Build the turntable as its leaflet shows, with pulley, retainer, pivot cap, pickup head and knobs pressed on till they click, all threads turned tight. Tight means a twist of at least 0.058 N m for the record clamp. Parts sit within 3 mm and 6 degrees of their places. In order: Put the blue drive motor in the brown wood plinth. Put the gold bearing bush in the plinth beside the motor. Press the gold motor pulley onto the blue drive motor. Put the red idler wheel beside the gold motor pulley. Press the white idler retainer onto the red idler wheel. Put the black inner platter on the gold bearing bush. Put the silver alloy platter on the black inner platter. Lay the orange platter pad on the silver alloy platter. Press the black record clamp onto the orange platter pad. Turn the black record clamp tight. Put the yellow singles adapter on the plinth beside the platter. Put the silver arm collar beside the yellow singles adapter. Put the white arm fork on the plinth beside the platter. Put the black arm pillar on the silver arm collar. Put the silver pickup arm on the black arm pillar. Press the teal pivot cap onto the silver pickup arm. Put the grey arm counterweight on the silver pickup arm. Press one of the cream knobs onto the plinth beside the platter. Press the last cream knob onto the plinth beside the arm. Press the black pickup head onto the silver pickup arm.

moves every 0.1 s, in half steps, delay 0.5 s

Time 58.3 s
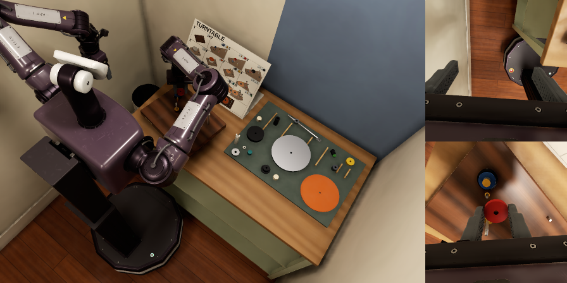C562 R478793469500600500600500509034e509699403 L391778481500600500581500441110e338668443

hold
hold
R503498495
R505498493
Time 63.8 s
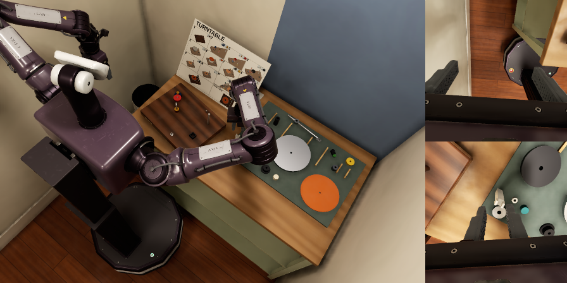C562 R545793420500600500600500498028e544696351 L391777481500600500581500441110e338668443

R498498498
hold
hold
R498518498
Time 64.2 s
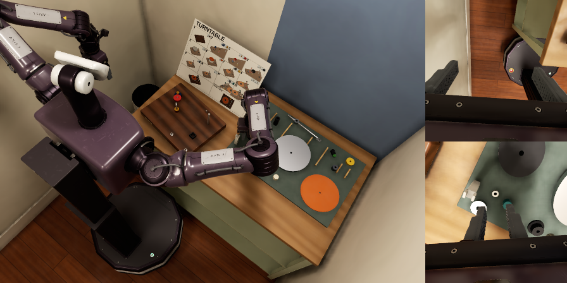C562 R554799414500600499600500496028e546701346 L392777480500600500581500441110e338668443

R497538496
R497550496
R497552496e506538509
R495552497
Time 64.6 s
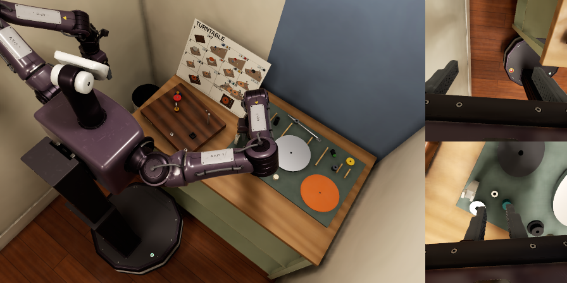C562 R554799414500600499600500496028e546702346 L391777480500600500581500441110e338668443

R497550496
R498542498
R498534498502500502500
R500518498
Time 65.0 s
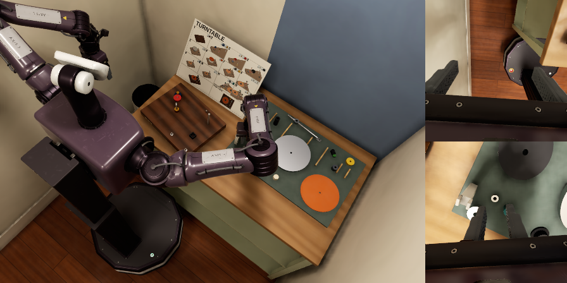C562 R554808414500600499600500496028e546705347 L391777480500600500581500441110e338668443

R500504498500500500500
hold
R498498498500500500478
hold
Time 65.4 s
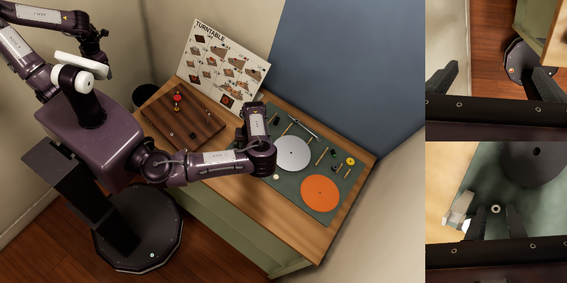C562 R554819413500600500600500496028e547712350 L391777480500600500581500441110e338668443

R500498498
hold
hold
hold
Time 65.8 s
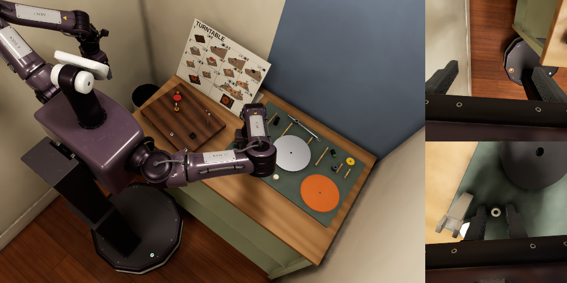C562 R554820413500600500600500496028e547713350 L391777480500600500581500441110e338668443

hold
hold
hold
hold
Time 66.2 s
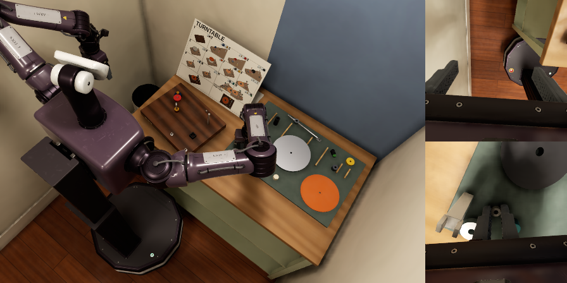C562 R554820413499600500600501496013e547713350 L391777480500600500581500441110e338668443

hold
R498498498
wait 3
R500468498
R498436500
R496410501e497460484
R489400504e494456491
R465410521500498500500e492464512
R441432540e491472536
R423450552498496500500e488476553
R415460557e484476564
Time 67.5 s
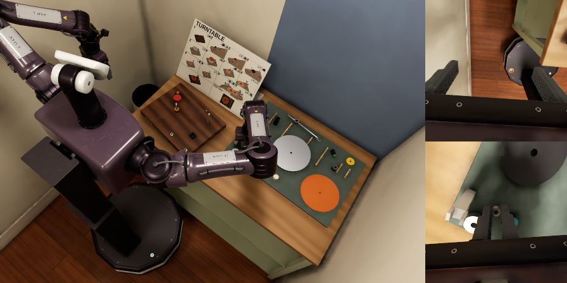C562 R554813414500600500600500496013e547710348 L392777481500600500581500441110e338668443

R414464560500496500500e475462568
R414466558e471464569
R411470556500496500500e465470572
R412478558500496502500e458470576
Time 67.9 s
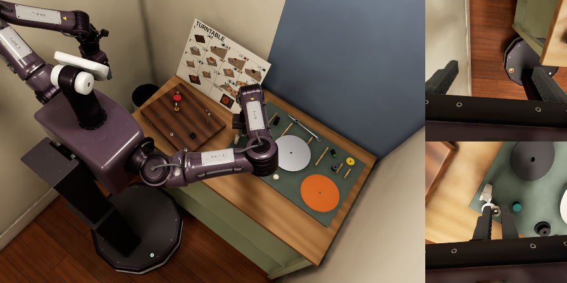C562 R547794418500600500600500497013e545702348 L391777480500600500581500441110e338668443

R412492560502496502500e456482576
R412506560502496500500
R414518560500494500500
R414526558
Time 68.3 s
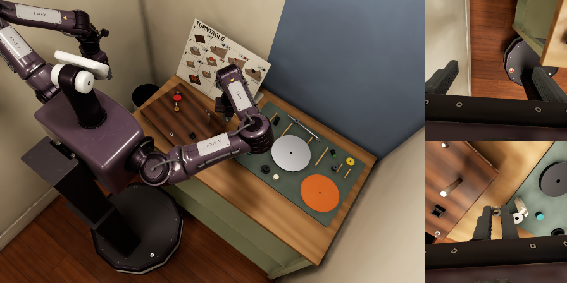C562 R528786432500600499600500500013e541695362 L391778481500600500581500441110e338668443

R415528555502496502500
R415528555502496500500e436522570
R417528555502496500500e428524569
R423528552502496500500e426524561
